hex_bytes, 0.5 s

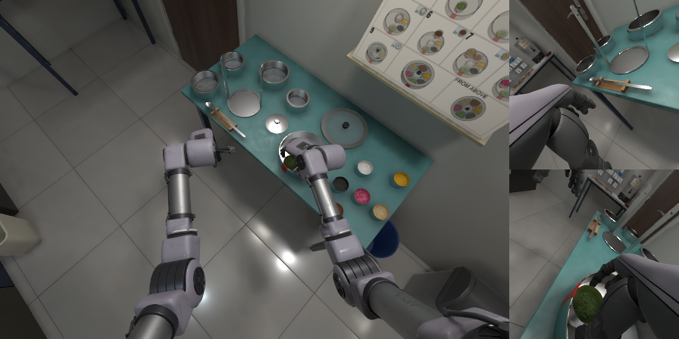R 138 829 356, 0 100 0, -61 0 79, 41, tips 15 8 125, 24 84 126, 5 45 62, -12 43 56, -28 40 50. L -155 782 380, -1 100 0, 27 0 -96, 96, tips 15 12 123, 26 -105 124, 5 -106 125, -16 -106 122, -40 -102 103. Base. Camera 1674, 0 93 36, 100 0 0

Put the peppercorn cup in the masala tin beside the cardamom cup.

6C458A6077EE8005908187FF7D680080383F8018007F388C8007EE8727FE7F085E800800800800800800000800800800800800800800800800800800800800800800800800800
